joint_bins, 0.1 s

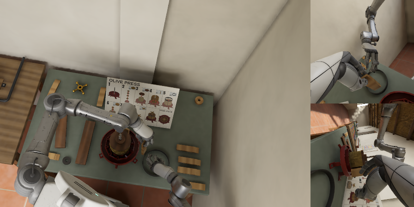R joints -1 77 -44 130 3 8 -3, 455 -227 156, 71 34 -62, -13 93 35, 48, tips 13 19 134, 25 83 136, 7 83 135, -11 43 71. L joints 72 30 -65 110 90 -55 -9, 493 -141 239, -10 -10 -99, 16 98 -12, 5, tips 16 -37 134, 26 -58 136, 7 -58 135, -11 -47 60. Torso joints 761. Base. Camera -9 -191 1769, 44 4 -90, 32 -94 11

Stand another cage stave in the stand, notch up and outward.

130 124 133 129 136 107 141 117 128 128 128 128 128 128 128 128 128 128 128 128 131 127 123 130 107 122 160 0 128 128 128 128 128 128 128 128 128 128 128 128 128 128 128 128
